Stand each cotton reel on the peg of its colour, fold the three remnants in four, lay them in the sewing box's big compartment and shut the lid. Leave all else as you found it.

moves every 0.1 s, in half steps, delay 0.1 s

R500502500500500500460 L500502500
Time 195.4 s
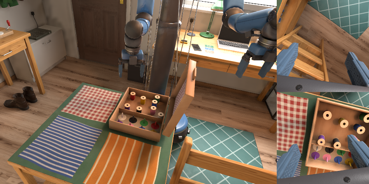C538 R500629438500600500599500513094e513585516 L621598404500600500599500513094e622563481

R499502494500506500460
R498502484500512500460
R496502469500522500500
R495502459500530500462
R494502455500532500500
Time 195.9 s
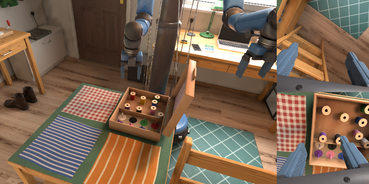C538 R499629433500600500600500500060e513585512 L621597404500600500599500513094e622563481

R494502455500534500500
R495502459500530500500
R496500467498522500500
R498500482498514500500
R499502494
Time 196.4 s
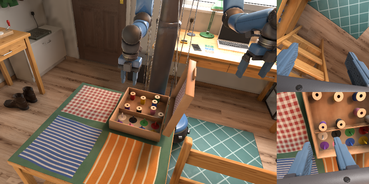C538 R498629422500600500597500474044e511582501 L621598404500600500599500513094e622563481

hold
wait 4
R500504500
hold
hold
hold
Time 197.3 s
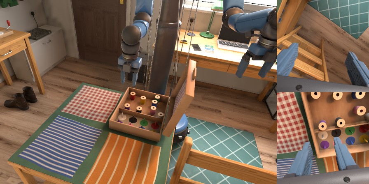C538 R498630422500600500596500473044e511582500 L621598404500600500599500513094e622563481

R500506500 L500506500
R500518500e500516498 L500518500e500514498
R500532502e500532498 L500532502e500530498
R500544500e500540500 L500544500e500540498
R500552500e500540500 L500552498e500540500
R500550500e500540498 L500548500e500540500
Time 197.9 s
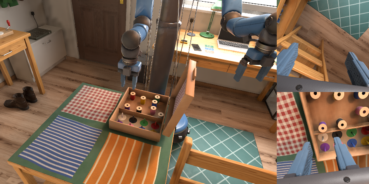C538 R498635422500600500596500473044e511588501 L621602404500600500599500513094e622569481

R500544500e500540498 L500544502e500538498
R500540500e500540498 L500542500e500538498
R500542500e500540498 L500542500e500538498
R500542500e500540498 L500542500e500538498
R500542500e500540498 L500540500e500538498
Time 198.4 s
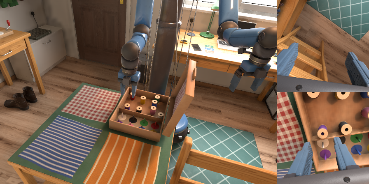C538 R498648422500600500596500473044e511599501 L621616404500600500599500513094e622581481

R500540500e500540498 L500540500e500538498
R500536500e500540498 L500536500e501538496
R500528500e500538498 L500528500e501534494
hold
hold
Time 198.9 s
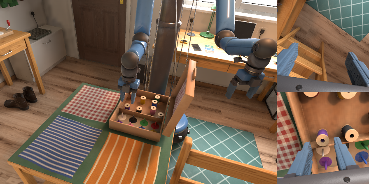C538 R498658422500600500596500473044e511610501 L621626404500600500599500513094e622591481

R500502502 L500502502
hold
hold
R500518500
R500530498
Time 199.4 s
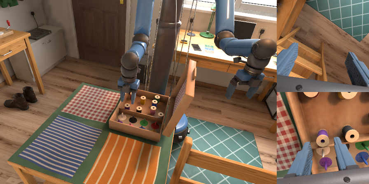C538 R498658422500600500596500473044e511611501 L621626404500600500599500513094e622592481

R500534498
R500534500
R500534500
R498530500500502500500
R498520500
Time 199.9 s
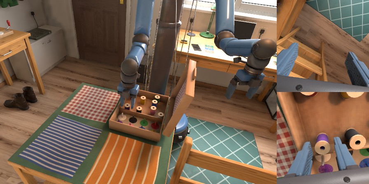C538 R498666422500600500596500473044e511611501 L621626404500600500599500513094e622592481

R500508500
hold
hold
R500502500500500500474
hold
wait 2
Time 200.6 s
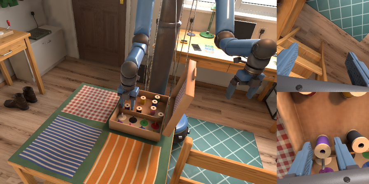C538 R498669422500600500596500472044e511611501 L621626404500600500599500513094e622592481

hold
hold
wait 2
R500486500
R500468500
R500454502
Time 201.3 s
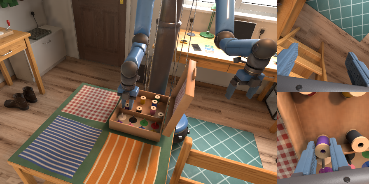C538 R498668422500600500596500472029e511611501 L621626404500600500599500513094e622592481

R498446500
R496452487
R489466474
R483482458
R479496443
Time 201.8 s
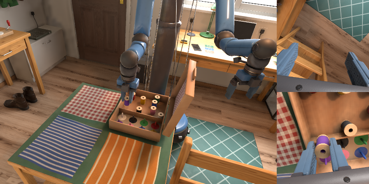C538 R497655420500600500596500472029e510609497 L621626404500600500599500513094e622592481

R478502439
R476502438
R477504443
R480508449
R488518468498498502500
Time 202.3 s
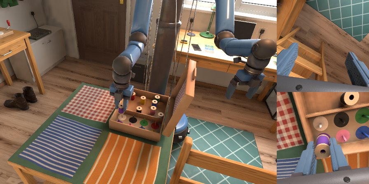C538 R490654403500600501596500472029e506602481 L621626404500600500599500513094e622592481

R496526487
R498518498
R500506500
hold
hold
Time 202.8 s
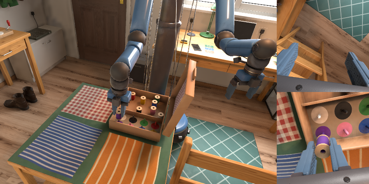C538 R488658399500600500596500473029e505599477 L621626404500600500599500513094e622592481

hold
R500506500
R500512500
R500514500
R500512500
R500512500
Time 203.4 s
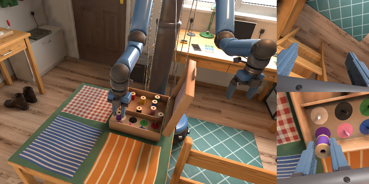C538 R489660399500600500596500473029e505599477 L621626404500600500599500513094e622592481

R500514500
R500514500
R498512500
R498512500
R500512500
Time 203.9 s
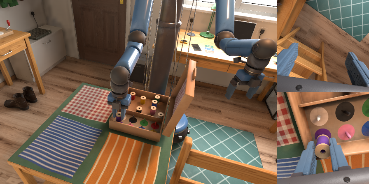C538 R489663399500600500596500473029e505599477 L621626404500600500599500513094e622592481

R500514500
R500514500
R500512500
R500512498
R500514500
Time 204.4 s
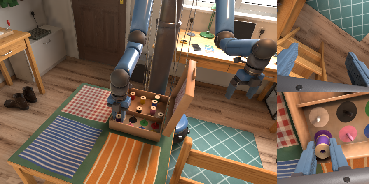C538 R488666399500600500596500473029e505599476 L621626404500600500599500513094e622592481

R500514500
R500512500
R500508500
hold
hold
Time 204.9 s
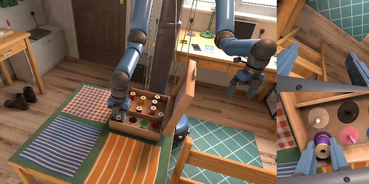C538 R489669398500600500596500473029e505598476 L621626404500600500599500513094e622592481

R500502500500500500510
R500502500500500500507
hold
hold
hold
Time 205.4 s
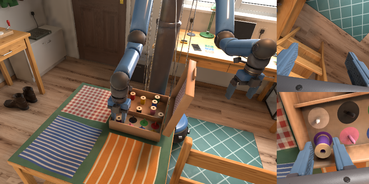C538 R489669399500600500596500473039e505598476 L621626404500600500599500513094e622592481

hold
hold
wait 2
R500488500
R500470500
R504458502
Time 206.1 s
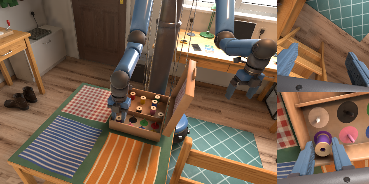C538 R489666399500600500596500473036e505599476 L621626404500600500599500513094e622592481

R511456505
R530470514
R548490522
R557502527
R559502528
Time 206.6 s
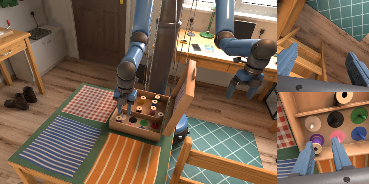C538 R495658402500600500596500473036e508602481 L621626404500600500599500513094e622592481

R559502528
R557504529
R557504529 L500502500
R559502528500502498500
R559502528
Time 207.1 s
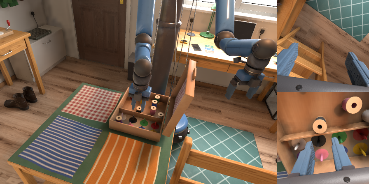C538 R513658410499600500596500473036e514607490 L621626404500600500599500513094e622592481

R557504527
R557502527
R557502527
R547502524
R534502518
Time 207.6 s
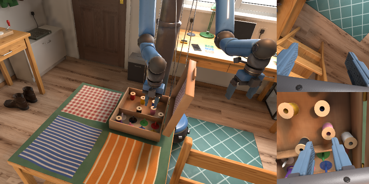C538 R527658417500600500596500472036e518609497 L621626404500600500599500513094e622592481

R517502508
hold
hold
R500504500
hold
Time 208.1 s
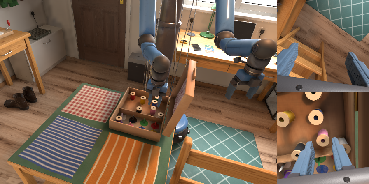C538 R532658420500600500596500472036e519610498 L621626404500600500599500513094e622592481

R500506500500500500507
R500512500
R500520500
R500528502
R500530502500498500500
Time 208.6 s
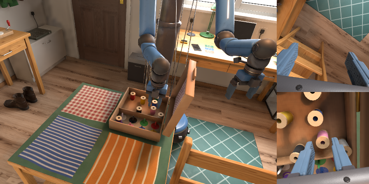C538 R532662420500600500596500472039e519610498 L621626404500600500599500513094e622592481

R500530500
R502528500
R502524500
R500516500
hold
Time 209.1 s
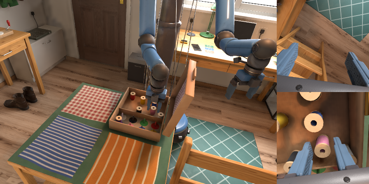C538 R532669420500600500596500473043e519610499 L621626404500600500599500513094e622592481

hold
hold
R500502500500500500475
hold
hold
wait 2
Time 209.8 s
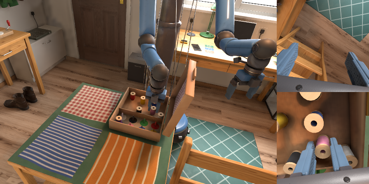C538 R532669420500600500596500473029e519610499 L621626404500600500599500513094e622592481

hold
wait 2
R500486500
R500470500
R500454502
R498446500
